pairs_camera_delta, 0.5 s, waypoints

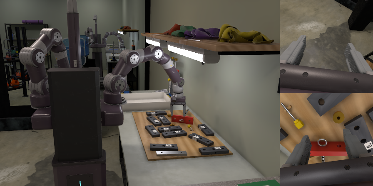R 255 141 1639, 4 96 29, -98 -2 21, 70. L -552 -12 1625, -56 31 77, 77 -16 62, 84. Base. Camera 662, 0 -97 -26

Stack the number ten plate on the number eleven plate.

R: position x=+61 y=+19 z=-20 rotation rx=+4.1 ry=+56.8 rz=+15.1 | L: position x=+0 y=+0 z=+0 rotation rx=+0.0 ry=-0.5 rz=-0.1 | base forward=+0 left=+0 turn_left=+0.0
